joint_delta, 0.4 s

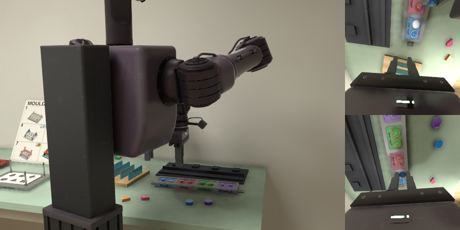R joints 104 11 -111 109 -69 7 82, 375 6 97, 0 0 -100, -97 -26 0, 19. L joints 109 39 -120 123 -67 3 96, 383 145 97, 1 -1 -100, -97 -26 0, 26. Torso joints 717. Base. Camera -705 -617 497, 84 51 -18, 51 -86 -1

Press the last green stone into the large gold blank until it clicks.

R490435514444496510514497 L517564474519494492451500 B500500500
